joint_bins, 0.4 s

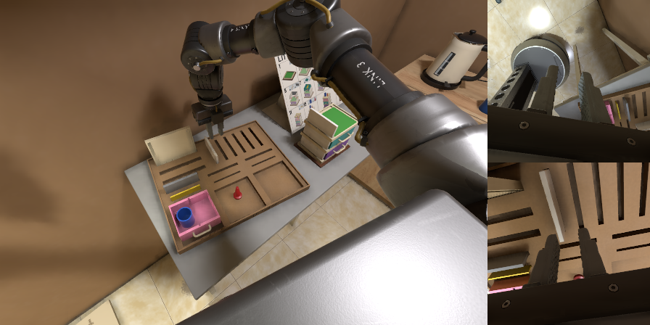R joints 99 11 -119 69 -68 18 145, 624 -165 129, 0 0 -100, 6 -100 0, 24. L joints 151 52 -134 125 -77 32 -147, 399 385 347, 0 0 -100, 87 -50 0, 26. Torso joints 823. Base. Camera 118 -31 642, 55 -26 -79, -42 -91 0

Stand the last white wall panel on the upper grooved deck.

115 115 124 105 132 129 123 55 128 128 128 128 128 128 127 60 128 128 128 128
